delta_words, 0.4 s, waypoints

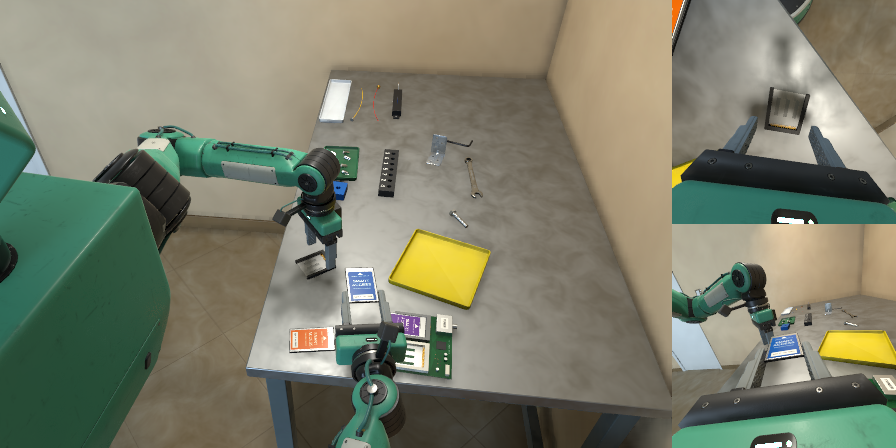R 43 710 608, -7 2 100, 100 3 7, 53. L -39 791 814, 1 100 -1, -50 1 87, 76. Camera 828, -1 66 75, 100 1 0

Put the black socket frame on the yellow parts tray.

R right 0 close 10 L right 1 down 26 cw 1
